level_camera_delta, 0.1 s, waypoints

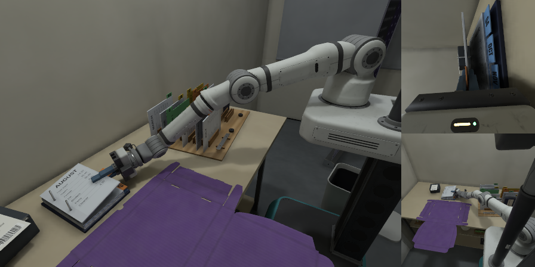R -355 474 519, -80 17 -58, 9 98 17, 3. Base. Camera 535, -1 51 86, 100 3 0

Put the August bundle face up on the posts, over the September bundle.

R501504500500500500516 B501500500
